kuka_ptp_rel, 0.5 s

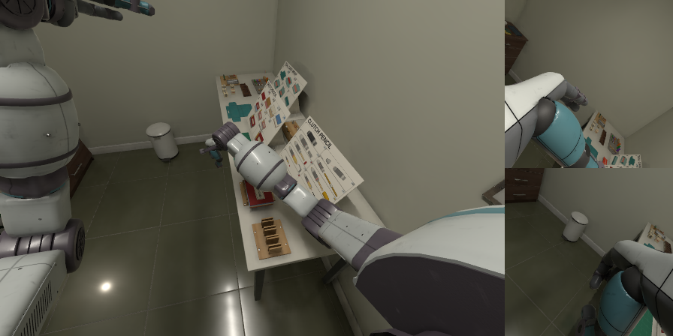R joints 40 18 -29 88 19 -72 23, 785 -116 108, 3 4 -100, 99 11 3, 17, tips 24 32 133, 26 84 136, 9 55 93. L joints 63 13 -18 118 26 -89 98, 716 18 692, 47 -83 -30, -86 -51 4, 119, tips 21 14 152, 30 -130 154, 6 -130 154. Torso joints 567. Base. Head -22 46. Camera 103 -30 749, 64 -26 -72, -38 -93 0

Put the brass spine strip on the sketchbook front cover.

R: PTP_REL {A1 1.71, A2 4.79, A3 1.99, A4 -6.01, A5 24.09, A6 1.57, A7 -22.45}
R: GRIP(17.6)
